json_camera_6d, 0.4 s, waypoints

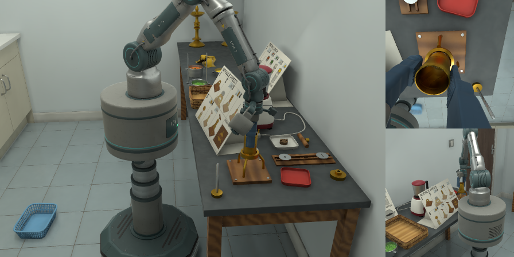R 216 57 1385, 0 89 45, -24 43 -87, 51. Base. Camera 825, -1 -89 -45
{"arm": {"position": [0.216, 0.057, 1.385], "rotation": [0.970, 0.110, -0.219, -0.245, 0.434, -0.867], "gripper": 0.051}, "base": [0.000, 0.000, 0.000]}

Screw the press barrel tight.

{"arm": {"position": [0.213, 0.057, 1.386], "rotation": [0.942, 0.152, -0.300, -0.336, 0.430, -0.838], "gripper": 0.038}, "base": [0.000, 0.000, 0.000]}
